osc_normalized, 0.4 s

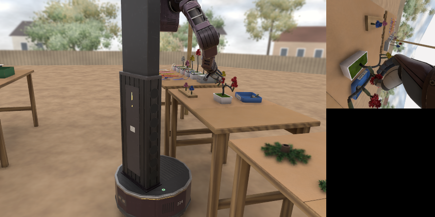R 327 -241 881, 73 -37 -57, 45 89 -1, 14, tips 13 27 104, 17 54 105, 4 54 105, -11 49 102, -23 50 92. Base. Camera -895 -1064 1119, 65 71 -29, 74 -67 2

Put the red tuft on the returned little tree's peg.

[0.111, 0.021, 0.109, -0.356, -0.209, 0.169, 1.00, 0.000, 0.000, 0.000, 0.000, 0.000, 0.000, 0.000, 0.000, 0.000, 0.000, 0.000, 0.000, 0.000, 0.000, 0.000, 0.000, 0.000, 0.000]
